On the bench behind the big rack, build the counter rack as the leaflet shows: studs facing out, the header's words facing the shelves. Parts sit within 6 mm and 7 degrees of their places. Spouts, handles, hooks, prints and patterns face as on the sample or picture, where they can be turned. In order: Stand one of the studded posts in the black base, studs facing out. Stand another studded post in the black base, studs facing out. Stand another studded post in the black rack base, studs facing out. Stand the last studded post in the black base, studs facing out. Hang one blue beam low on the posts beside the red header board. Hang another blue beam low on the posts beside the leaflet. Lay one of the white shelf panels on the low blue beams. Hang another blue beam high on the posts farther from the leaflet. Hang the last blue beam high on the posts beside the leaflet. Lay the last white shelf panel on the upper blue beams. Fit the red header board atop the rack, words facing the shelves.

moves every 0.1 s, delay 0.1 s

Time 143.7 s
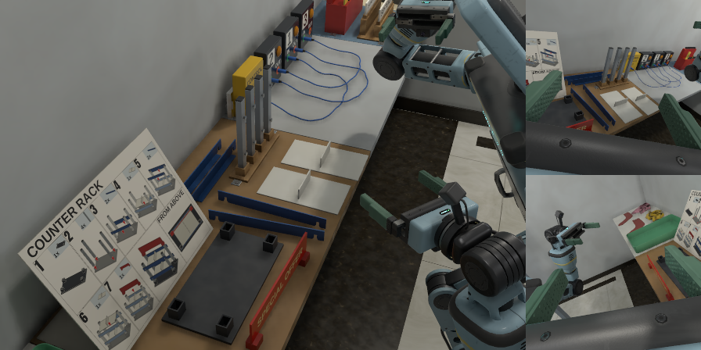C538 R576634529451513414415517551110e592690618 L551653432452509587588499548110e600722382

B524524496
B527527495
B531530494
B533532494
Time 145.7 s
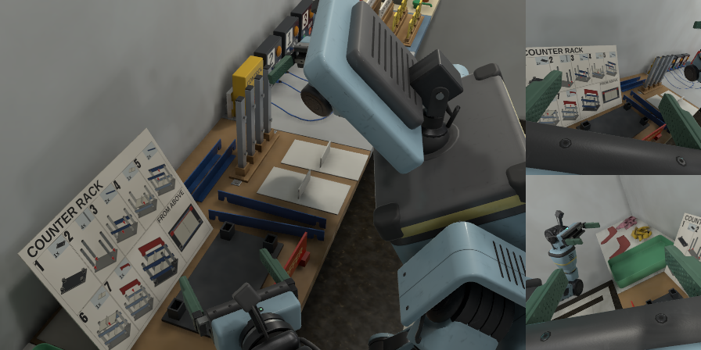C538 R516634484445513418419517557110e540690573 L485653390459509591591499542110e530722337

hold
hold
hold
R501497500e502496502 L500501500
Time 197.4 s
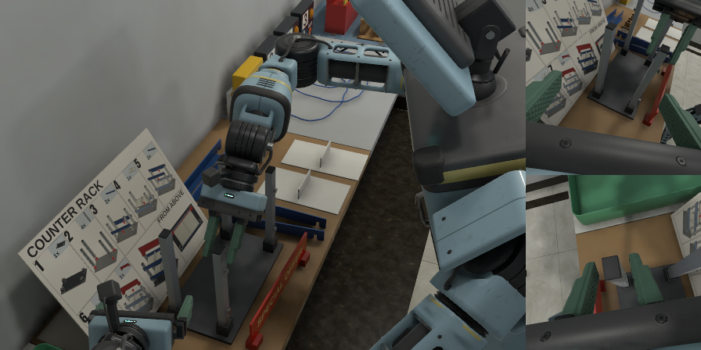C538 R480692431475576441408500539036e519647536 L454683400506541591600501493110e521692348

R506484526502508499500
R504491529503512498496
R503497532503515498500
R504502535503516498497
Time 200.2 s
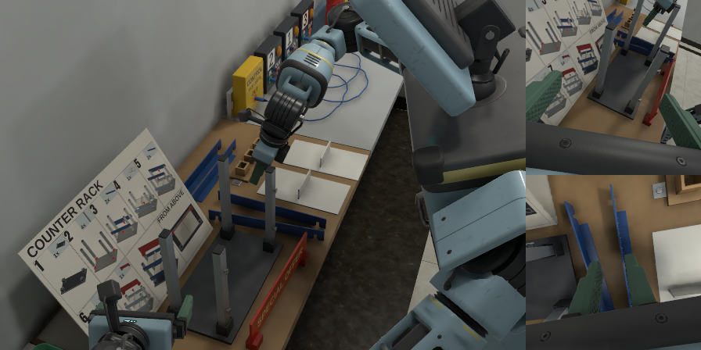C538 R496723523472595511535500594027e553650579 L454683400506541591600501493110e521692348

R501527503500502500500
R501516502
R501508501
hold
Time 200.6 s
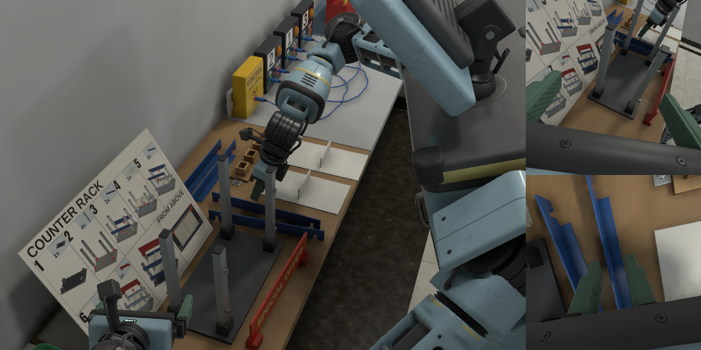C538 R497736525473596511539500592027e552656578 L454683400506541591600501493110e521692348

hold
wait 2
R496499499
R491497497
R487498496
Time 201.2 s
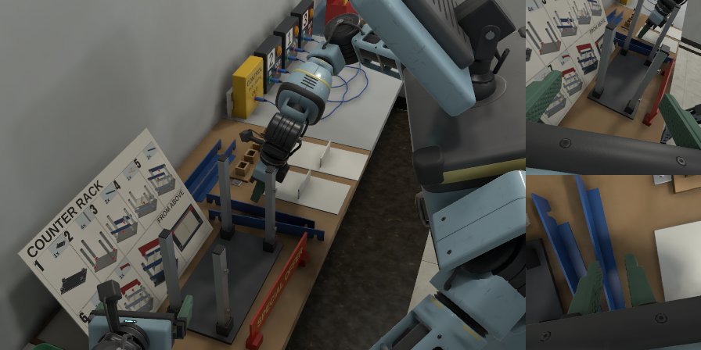C538 R497736525473596511539500592027e552656578 L454683400506541591600501493110e521692348

R486499496
R488502496
R491503497
R495502499
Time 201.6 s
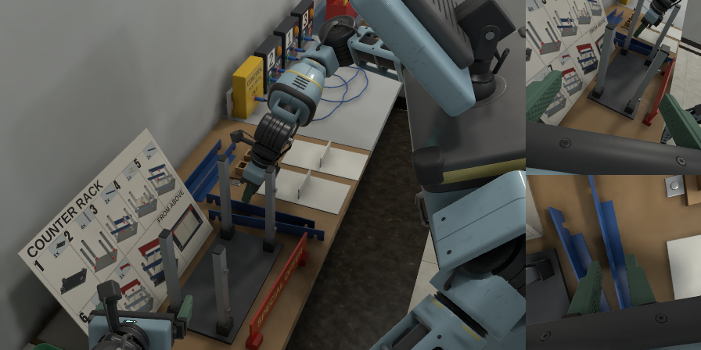C538 R491736523473596511539500592027e548656575 L454683400506541591600501493110e521692348

hold
hold
hold
R500503500500499500500
R499506500500498501500
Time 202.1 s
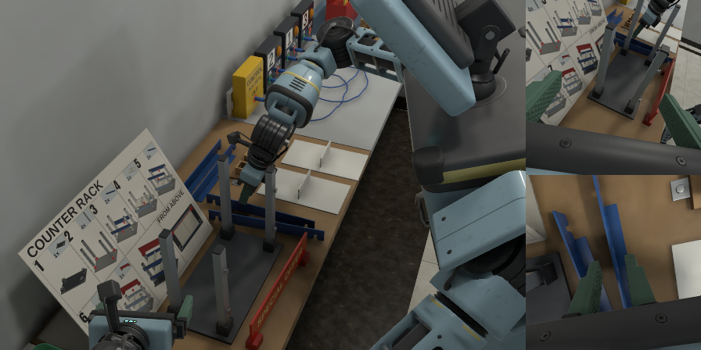C538 R490736523473595511539500592027e547656575 L454683400506541591600501493110e521692348

R498511500
R498514501
R498516501e496504496
R497515501
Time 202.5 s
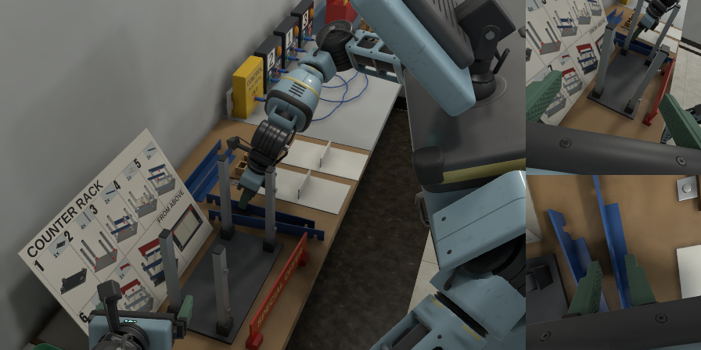C538 R489741523472595511537501593027e547659574 L454683400506541591600501493110e521692348

R498511501
R499507501
R499503500
hold
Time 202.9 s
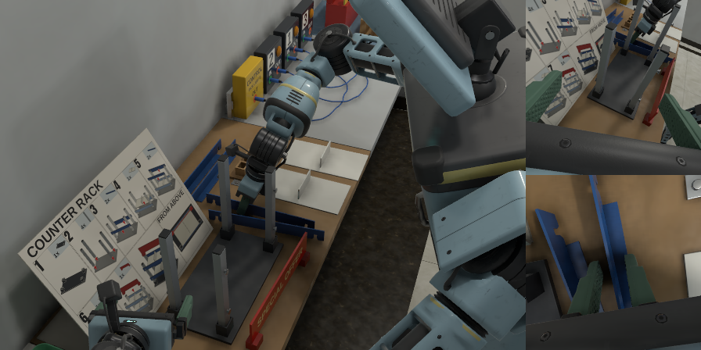C538 R488746524472595511537501593027e546660573 L454683400506541591600501493110e521692348

hold
R500500500500500500473
hold
hold
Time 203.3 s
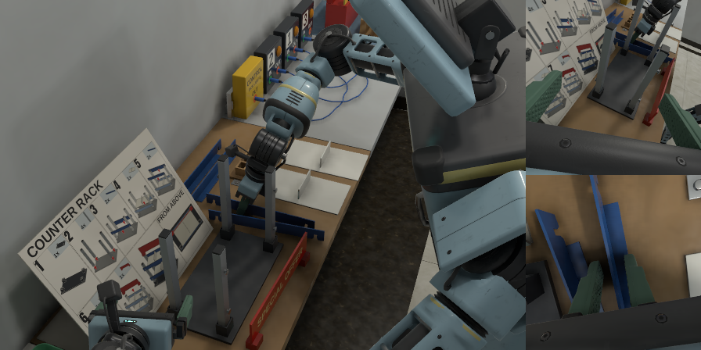C538 R488746524472595511537501593019e546660573 L454683400506541591600501493110e521692348

hold
hold
hold
R500497500
R500492500
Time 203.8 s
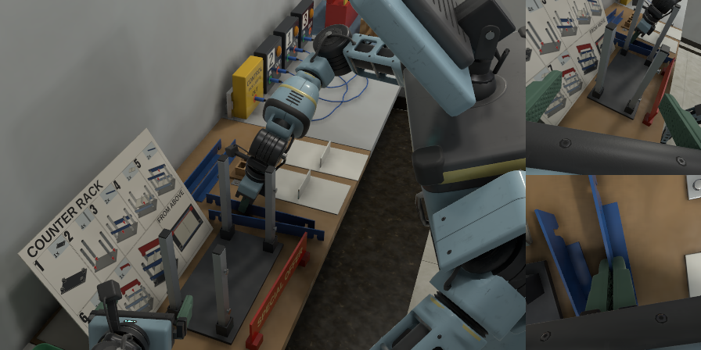C538 R488746524472595511537500593003e546660573 L454683400506541591600501493110e521692348

R500483500
R501475501
R501465502
R501457502
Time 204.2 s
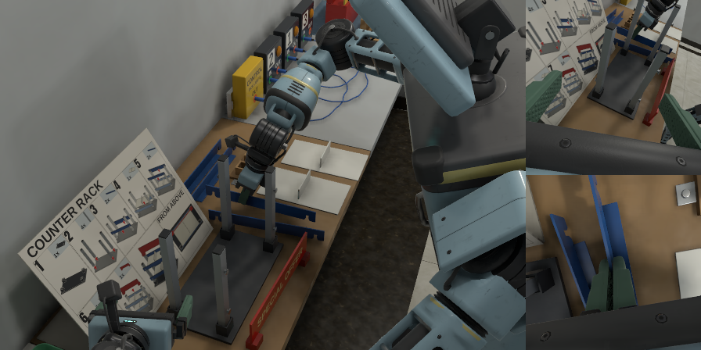C538 R488737524471595511537501593003e547658574 L454683400506541591600501493110e521692348

R501452501e505475506
R503449499500499499500
R507449494501496499500
R512451489501494500500
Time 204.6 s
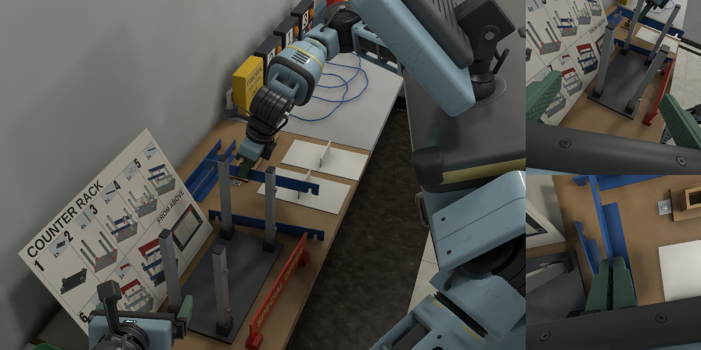C538 R489716524472595510536500593003e550648577 L454683400506541591600501493110e521692348

R517453484500491500500
R521456481500488500500e506478502
R523458478500486500500e504478500
R523460476500485500500e502480498
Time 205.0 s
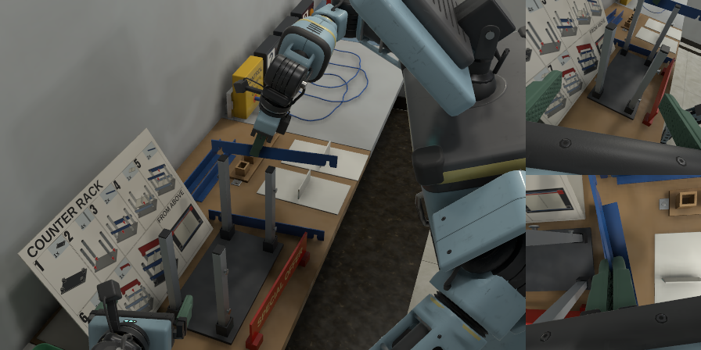C538 R497695517469595507520500598003e552639579 L454683400506541591600501493110e521692348

R523465473500484499500
R521470472500483499500
R520480471500482499500
R518486470500482500500
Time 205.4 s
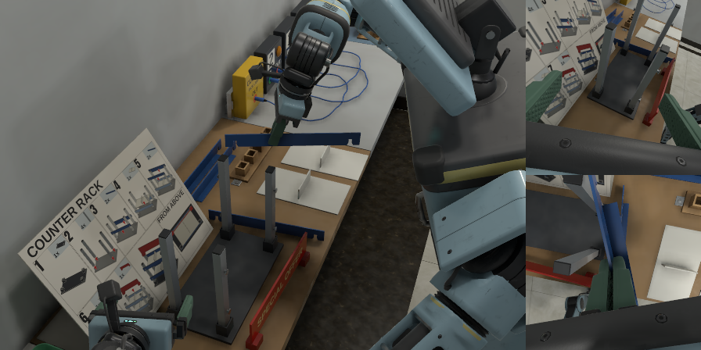C538 R507681505469595499496500600003e552631577 L454683400506541591600501493110e521692348

R514492469499482500500
R511497469499482500500e486493486
R508500468500481500500
R506502468500481500500
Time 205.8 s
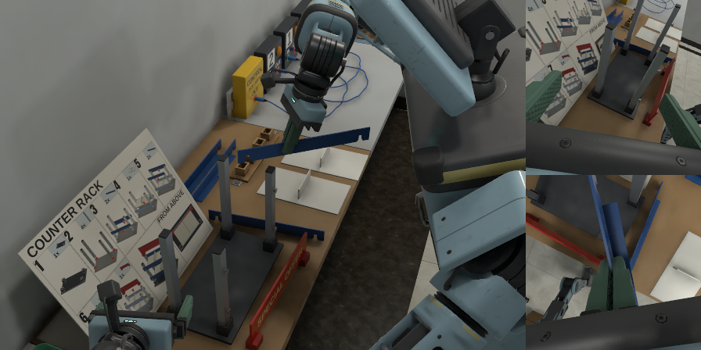C538 R513678491471595490468500595003e547628572 L454683400506541591600501493110e521692348

R502506468500481500500
R498512468500481500500
R495518467499482500500
R492523466499482500500e478513476
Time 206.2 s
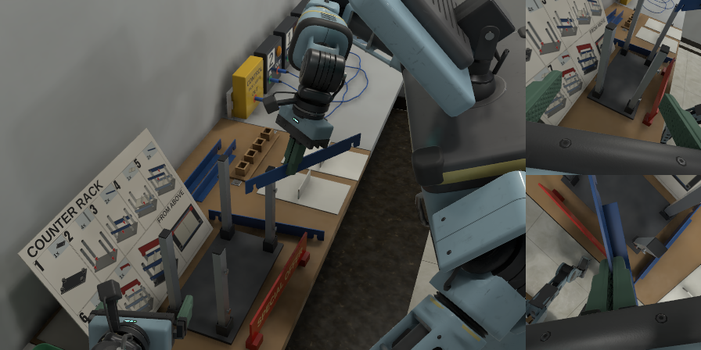C538 R513682477475595482442500581003e538629564 L454683400506541591600501493110e521692348

R489527467500482500500e478515474
R486530468500482500500e480517475
R484534468500482500500
R483534471500484501500
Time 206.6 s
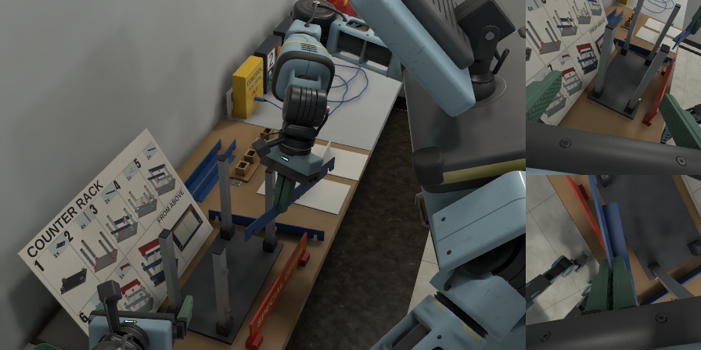C538 R507695462481595476422500562003e528636553 L454683400506541591600501493110e521692348

R483539474500486500500
R483542477500488500500
R485539482499490500500
R488535486499492501500
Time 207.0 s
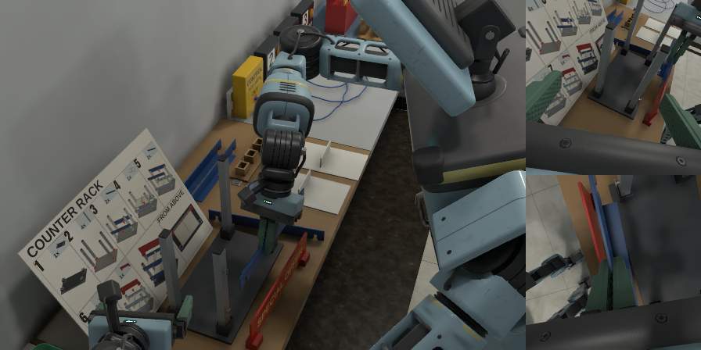C538 R500712451487595472410501544003e521647542 L454683400506541591600501493110e521692348

R491525491500495501500
R494516495500497500500
R497507498
hold
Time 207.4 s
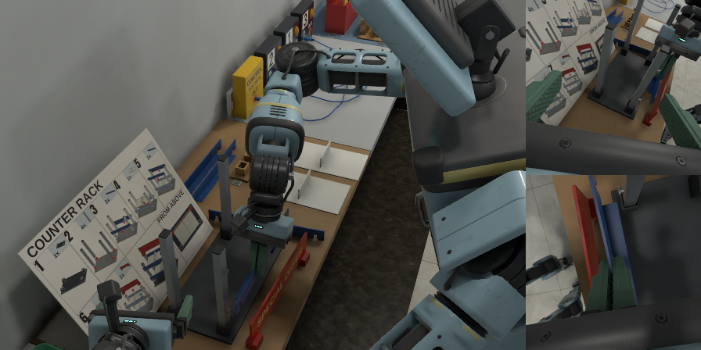C538 R497722447489595470407501537003e520654537 L454683400506541591600501493110e521692348

hold
R500499500
R500499500501500500500
R499500500
R497500501e499496499
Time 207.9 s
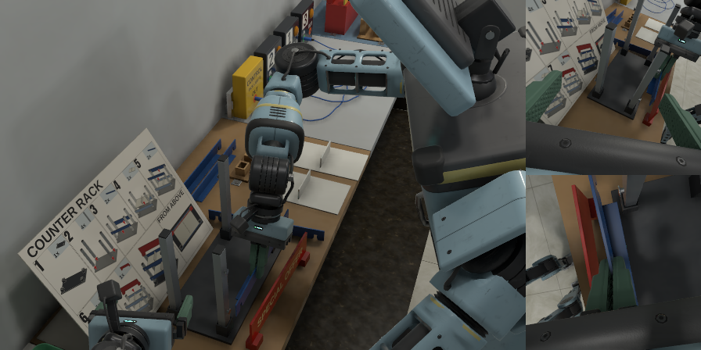C538 R497722447489595471407500537003e520655537 L454683400506541591600501493110e521692348

R494500503
R490500504501501499500
R488501504
R489502504
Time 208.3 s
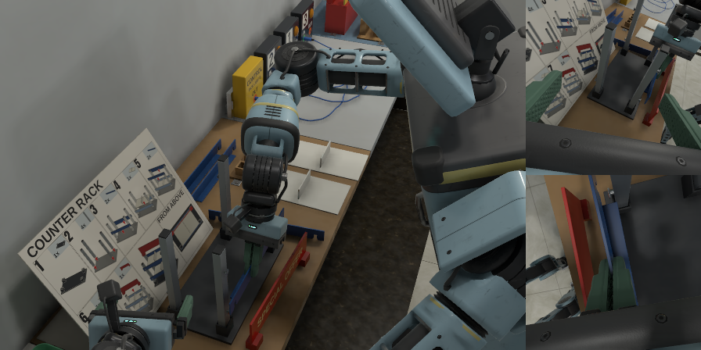C538 R493723449489595472408501538003e519654537 L454683400506541591600501493110e521692348

R492504503
R495507502
R498509501
R499510500
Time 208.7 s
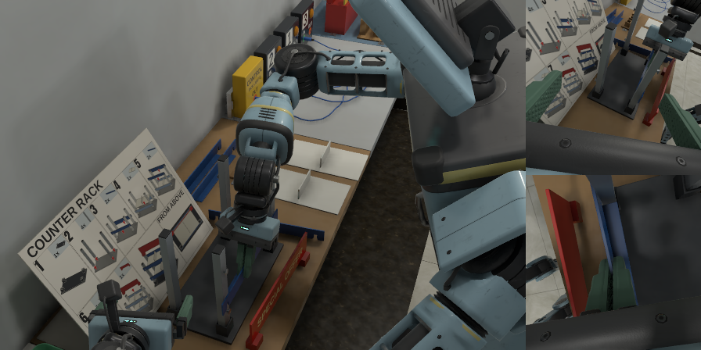C538 R490725450489595472408501538003e519655536 L454683400506541591600501493110e521692348

R500510500
R501510500
R501508500
R501505500
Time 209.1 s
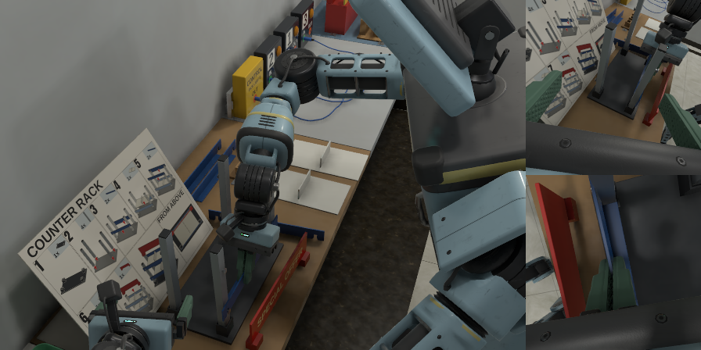C538 R490730450489595472408501538003e520658536 L454683400506541591600501493110e521692348

R500502500
hold
R500500500
R500500500501500500500
hold
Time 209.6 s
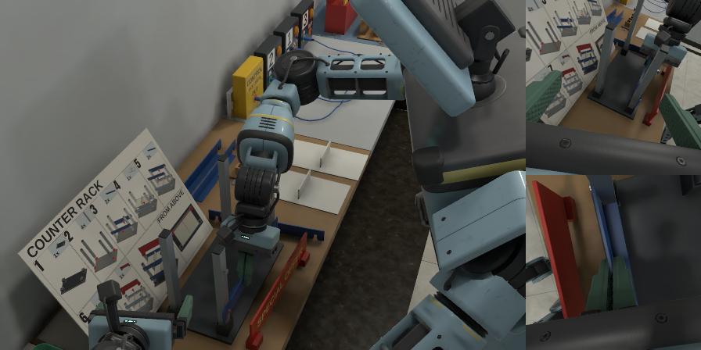C538 R490730450489595471408501538003e520659536 L454683400506541591600501493110e521692348

hold
R500501500500500500522
hold
hold
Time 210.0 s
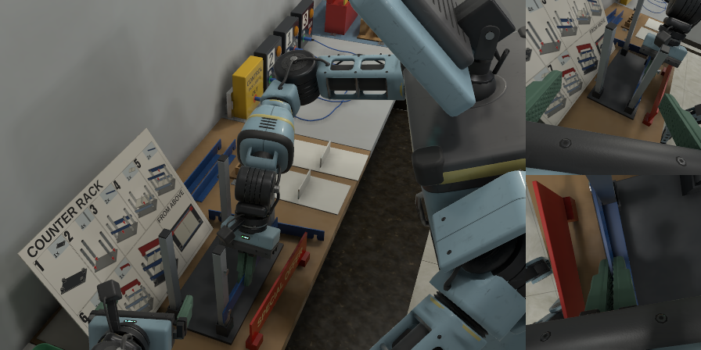C538 R490731450489595471408501538011e520659536 L454683400506541591600501493110e521692348

hold
hold
hold
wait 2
R500495501
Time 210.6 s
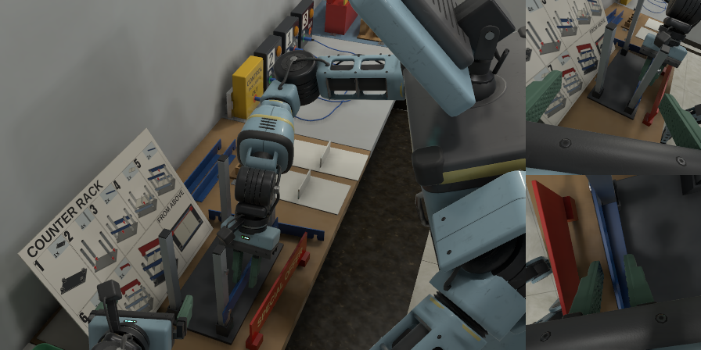C538 R490731449489595472408501538025e520659536 L454683400506541591600501493110e521692348

R500489502
R500480505
R498473508
R492467514500500501500
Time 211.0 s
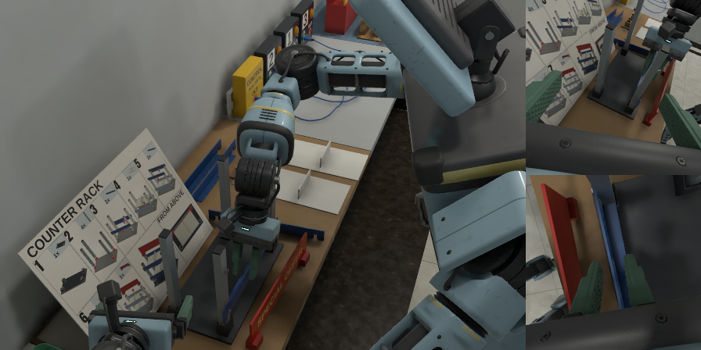C538 R490724451489595472408500538025e520656537 L454683400506541591600501493110e521692348

R487464519e505476515
R481463525501500501500
R477464530
R476466534501500501500
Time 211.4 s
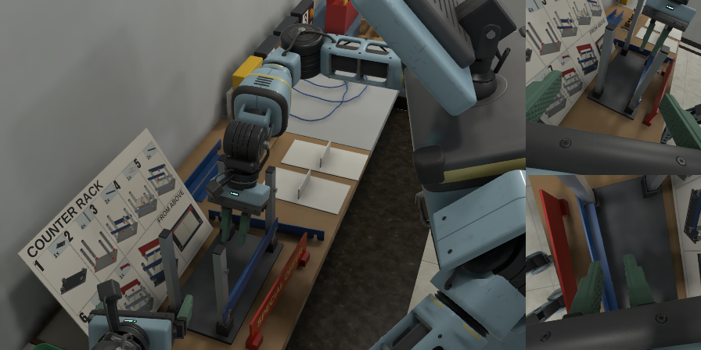C538 R484708460487595473408499538025e522647544 L454683400506541591600501493110e521692348

R475467537501500502503
R476471538
R476474541500501501500
R476478544501501502500
